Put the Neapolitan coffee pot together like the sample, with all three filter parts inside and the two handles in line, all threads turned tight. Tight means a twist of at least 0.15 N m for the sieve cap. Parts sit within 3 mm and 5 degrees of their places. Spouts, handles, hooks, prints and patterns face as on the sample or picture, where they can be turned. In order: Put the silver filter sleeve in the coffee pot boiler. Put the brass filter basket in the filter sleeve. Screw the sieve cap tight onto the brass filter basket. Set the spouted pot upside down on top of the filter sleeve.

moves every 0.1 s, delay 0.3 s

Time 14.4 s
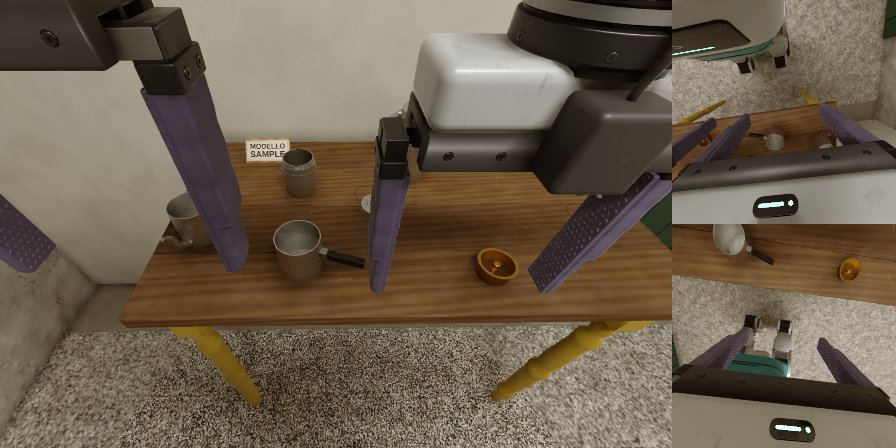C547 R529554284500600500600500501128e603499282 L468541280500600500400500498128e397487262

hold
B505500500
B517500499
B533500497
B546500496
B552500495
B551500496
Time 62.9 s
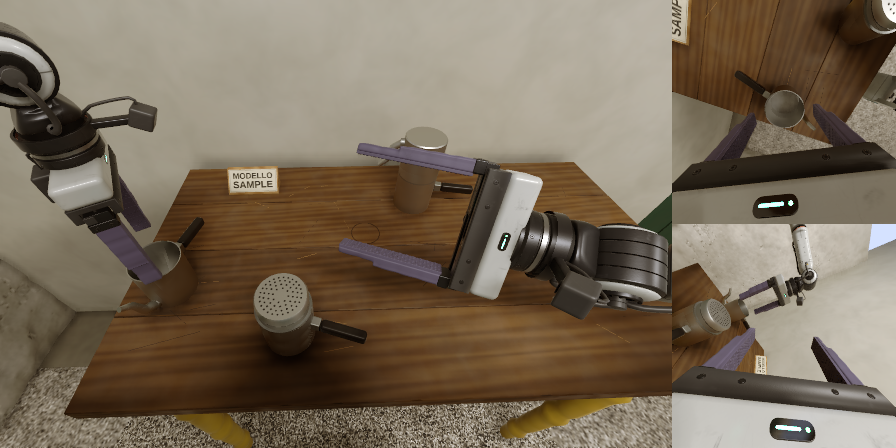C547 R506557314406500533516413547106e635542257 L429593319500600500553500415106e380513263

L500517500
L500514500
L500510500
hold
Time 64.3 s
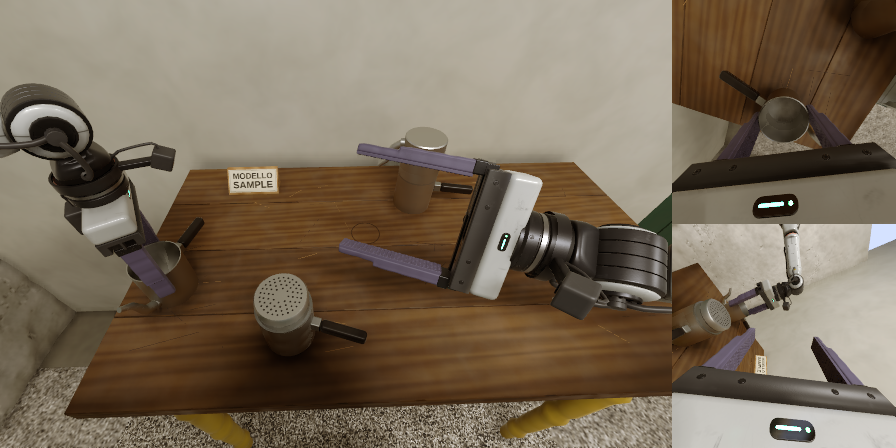C547 R506557314406500533516413547106e635542257 L429604319500600500553501415081e380519265

L501494500500500500490
L504487501499500499500
L514480501497498493500
L524475501495496487500
L530474501493495481500
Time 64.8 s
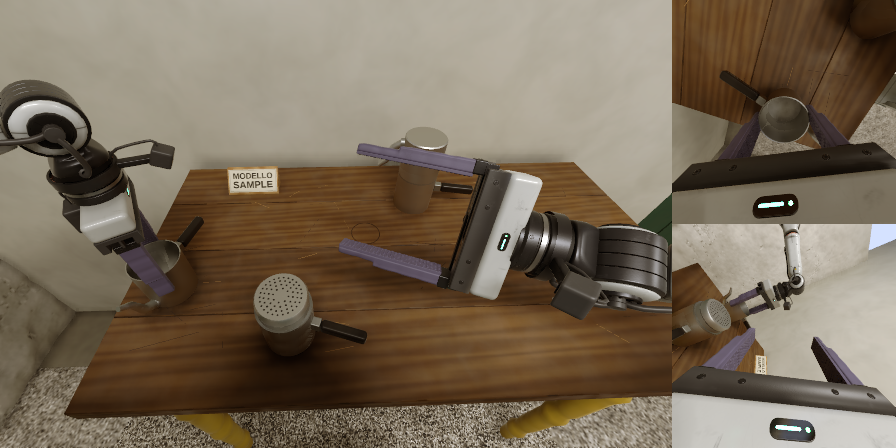C547 R506557314406500533516413547106e635542257 L429601319500600500553500415081e380518265

L534476501491494477500
L533478501489493475500
L532479502488494475500
L530479501488494476500
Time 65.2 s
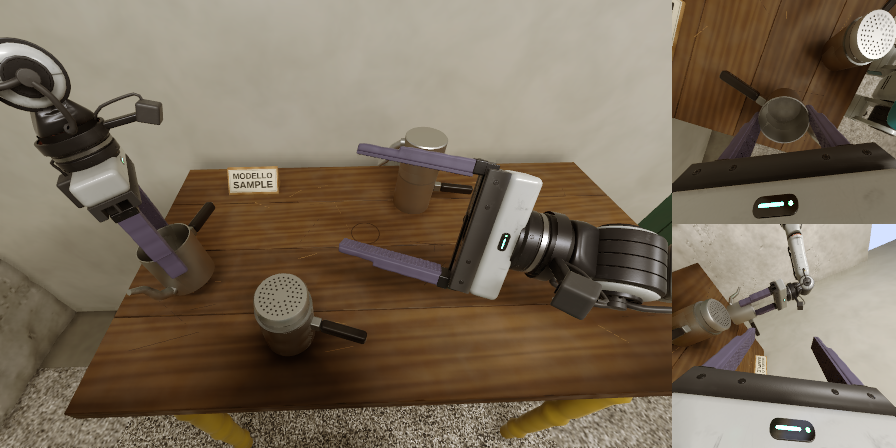C547 R506557314406500533516413547106e635542257 L442590319527596490556476420081e380519265

L530478501487494476500e502511506
L529477501487494476500e503511507
L528477501486495477500
L527477501486496477500
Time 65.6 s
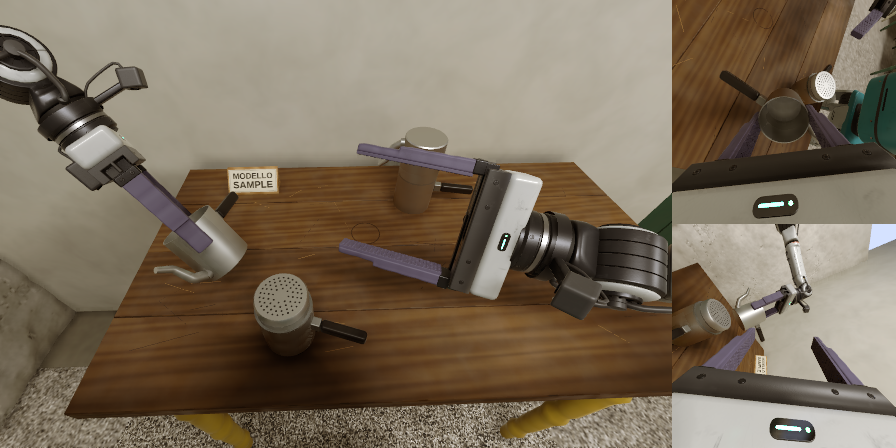C547 R506557314406500533516413547106e635542257 L455581320562576478547442433081e381524268

L527476501486496476500
L528474502485497476500
L528473503485498477500
L527474503486498480500
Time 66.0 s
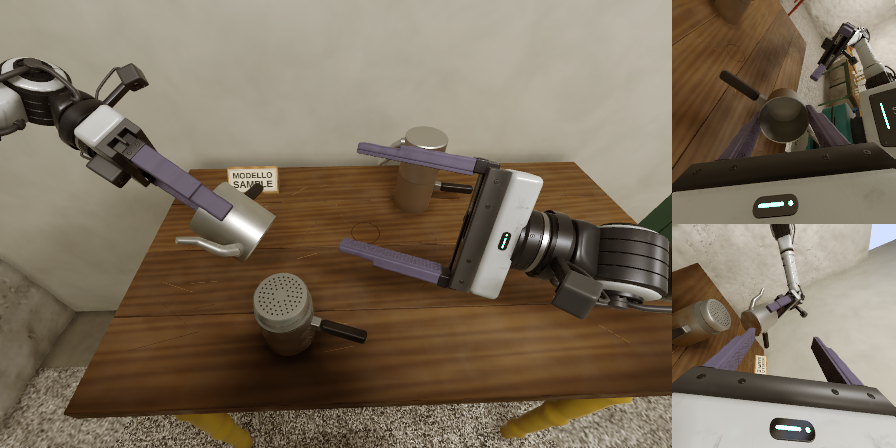C547 R506557314406500533516413547106e635542257 L467571321585543470525417450081e382531272

L524477502488499483500
L518482502492499488500
L512489501495500492500
L506494500498500496500e503500503
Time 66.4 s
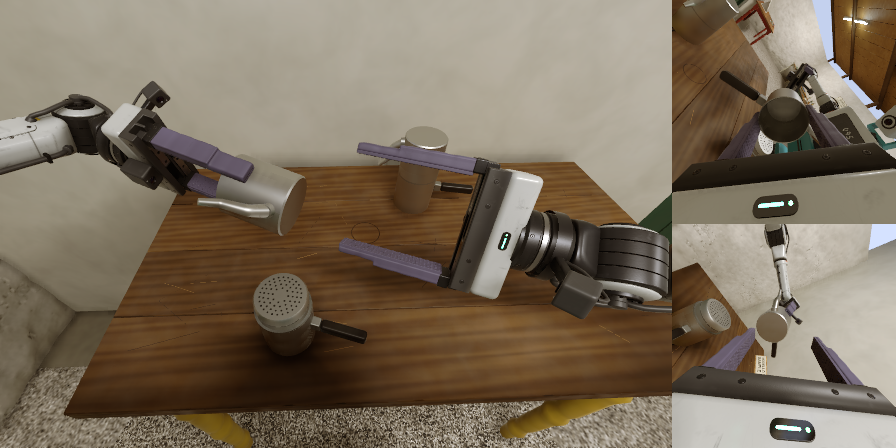C547 R506557314406500533516413547106e635542257 L479560322594509467498405469081e387539277

hold
L500499500
hold
hold
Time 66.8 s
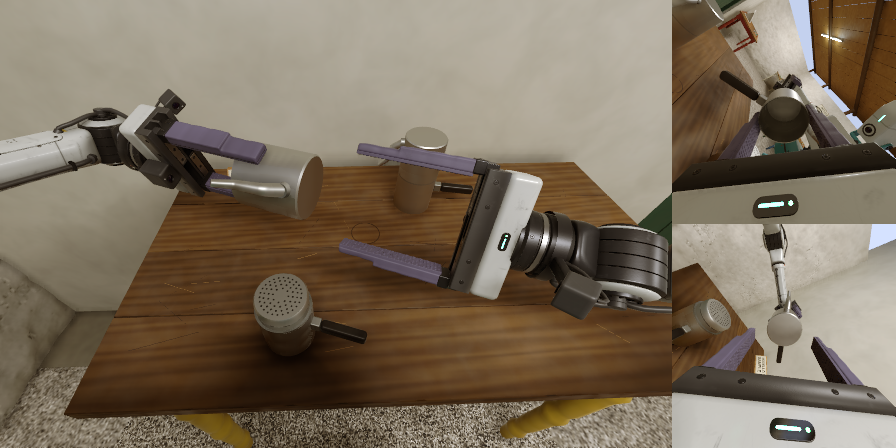C547 R506557314406500533516413547106e635542257 L482557323594500467491404474081e388540278

R496499502
R490499504
R483500506500500501500
R478500509
R477500510
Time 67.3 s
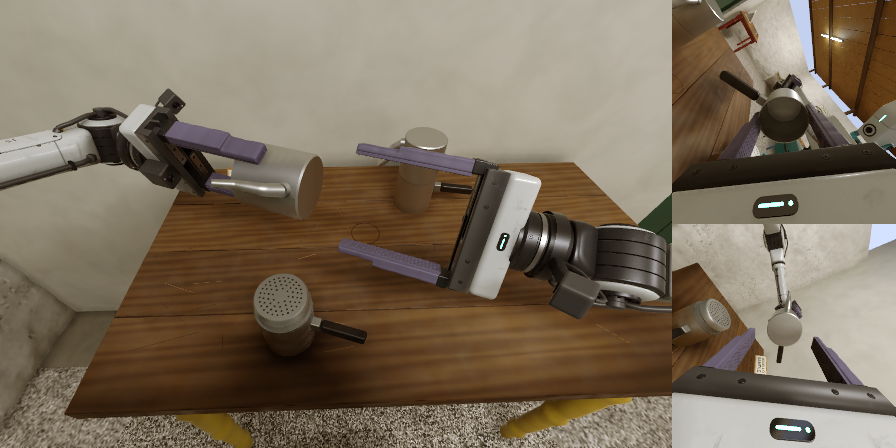C547 R505557315406500533516413547106e634544259 L482557323594501467492404473081e388540278

R478500508
R480500508500500500500
R482500507
R486500506
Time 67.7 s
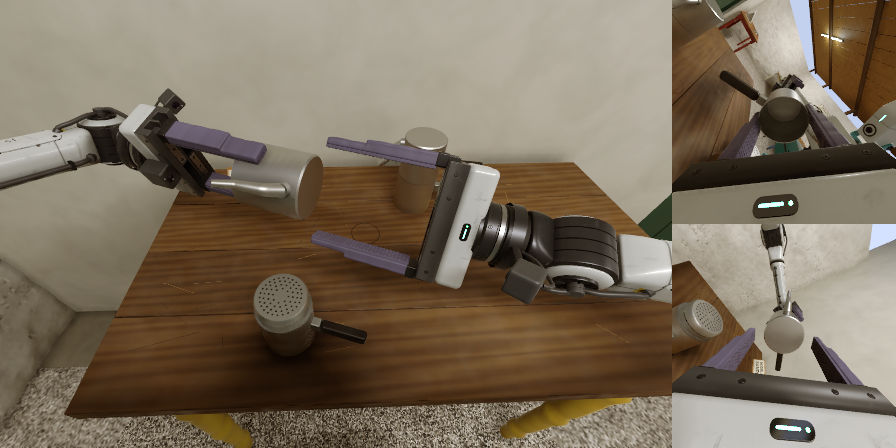C547 R496557318405499533517413547106e629551265 L482557323594501467492404473081e388540278

R490500504
R495500502
hold
R500500500
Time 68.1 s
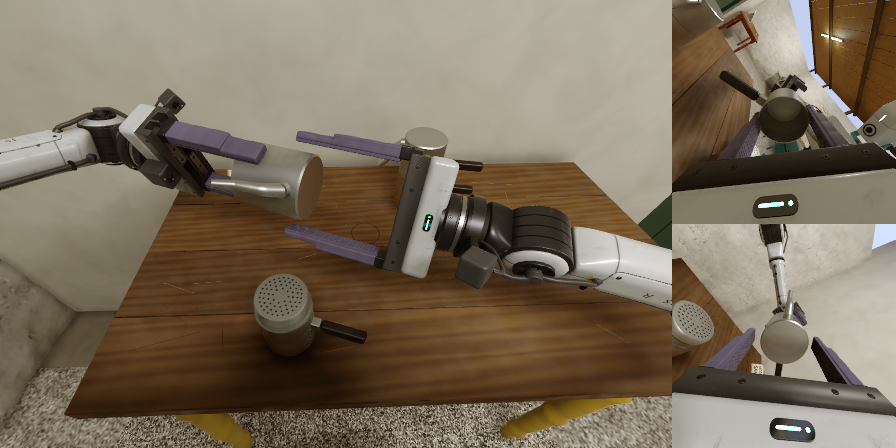C547 R488557321405499532517413547106e621562271 L482557323594501467492404473081e388540278

hold
R500500500500500500460
R500500500500500500460
R500500500500500500460
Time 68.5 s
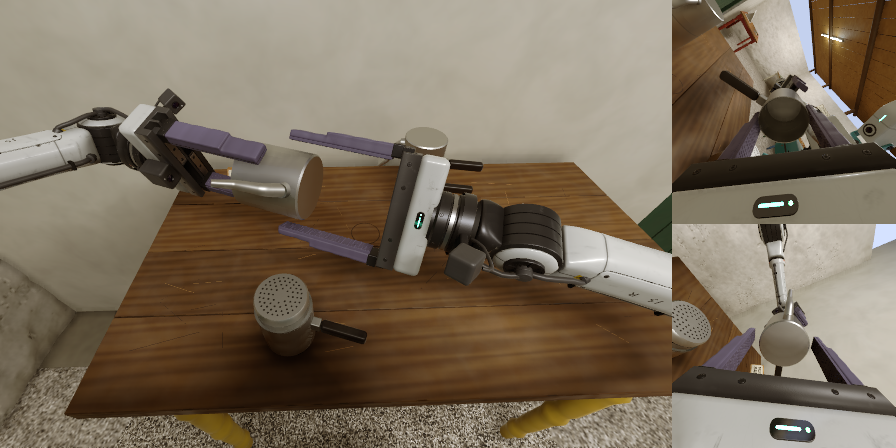C547 R487557321405499533517413547106e621563271 L482557323594501467492404473081e388540278

hold
R500500500500500500460
R500500500500500500490
R500500500500500500490
R500500500500500500490
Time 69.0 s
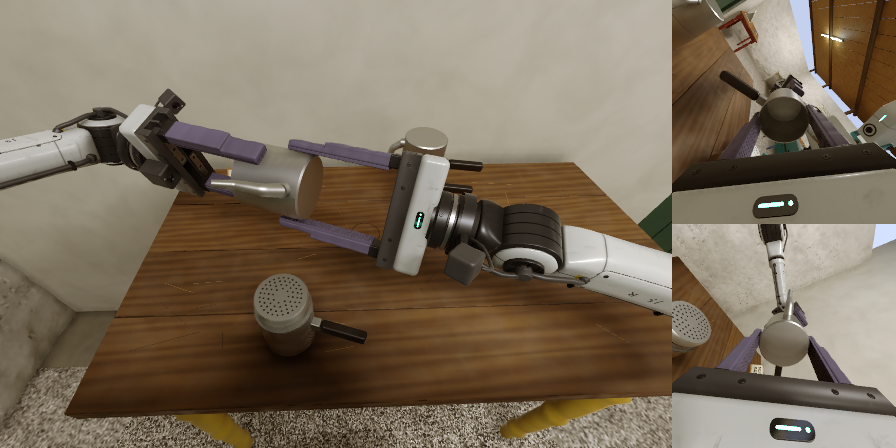C547 R487557321405499533517413547081e621563272 L482557323594501467492404473081e388540278

hold
hold
hold
hold
L500500500500500500527
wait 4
L500500500
L498500501
